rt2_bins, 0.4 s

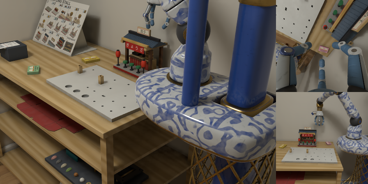R 408 -191 272, 0 7 -100, -1 -100 -7, 64, tips 0 -40 146, 34 20 146, -35 20 147. Base. Camera -598 903 647, 64 -64 -43, -70 -72 1

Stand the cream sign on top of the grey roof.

1 128 128 128 128 128 128 140 128 128 128 128 128 128 128 128 128 128 128 128
